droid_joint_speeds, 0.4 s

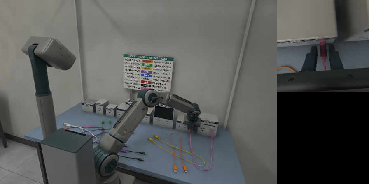R joints 24 44 -24 76 49 48 -68, 643 -383 51, 49 0 -87, 0 -100 0, 22. Torso joints 393. Base. Camera -503 -354 701, 89 30 -33, 33 -94 3

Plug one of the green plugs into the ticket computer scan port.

[-0.05, -0.21, -0.02, 0.21, -0.06, 0.00, -0.02, 0.80, 0.000, 0.000, 0.000, 0.000]
